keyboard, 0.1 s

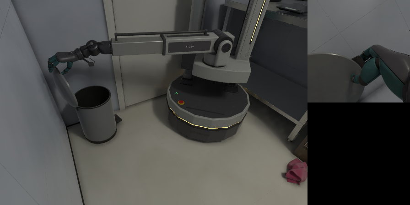R -519 504 875, -65 74 -17, -56 -62 -55, 48, tips 15 16 122, 21 79 123, 4 79 123, -13 80 119, -28 81 106. Camera 1095, 0 64 77, 100 0 0

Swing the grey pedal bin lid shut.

> d4 w4 k1
